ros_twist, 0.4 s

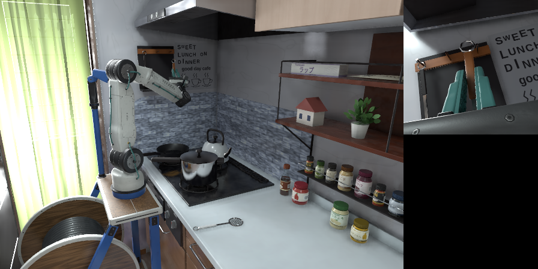R 628 288 590, 9 74 67, 100 -6 -6, 13. Camera -9 -1406 696, 42 86 -28, 90 -44 0

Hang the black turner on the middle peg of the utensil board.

twist: {linear: {x: -0.048, y: 0.114, z: 0.053}, angular: {x: 0.52, y: -0.13, z: 0.10}}
gripper: {position: 0.000}
